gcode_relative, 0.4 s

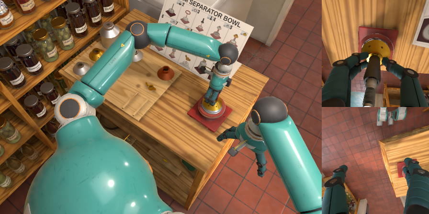R 386 -195 1075, 0 0 -100, 0 100 0, 126, tips 0 -75 146, 12 74 147, -12 74 147. L 562 47 919, -5 -4 -100, 97 22 -6, 28, tips 0 22 145, 12 -23 147, -12 -22 146. Base. Camera 16 -271 1814, 34 40 -85, 77 -64 0

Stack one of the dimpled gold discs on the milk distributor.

T2 G91 G1 X0.4 Y-0.7 Z8.2 A0.0 B0.0 C0.0 S32.7
T2 M100 (thumb) 0.0 18.0 5.9
T2 M100 (index) 0.0 -16.9 4.2
T2 M100 (middle) 0.0 -16.0 4.0
